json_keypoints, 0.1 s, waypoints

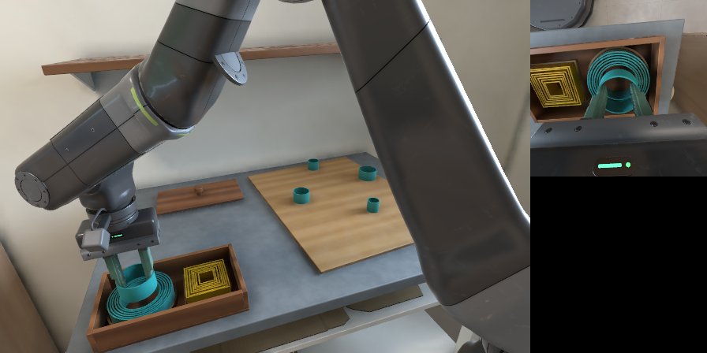R 400 427 71, 0 0 -100, -1 100 0, 36. Base. Camera -43 304 437, 88 -23 -42, -28 -96 -5
{"arm": {"points": [400.0, 427.8, 191.2, 399.9, 399.4, 71.4, 399.2, 455.0, 71.1]}, "base": [0.0, 0.0, 0.000]}

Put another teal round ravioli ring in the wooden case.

{"arm": {"points": [398.8, 427.1, 188.5, 398.8, 397.8, 68.6, 398.1, 455.8, 68.5]}, "base": [-0.3, -0.1, 0.000]}
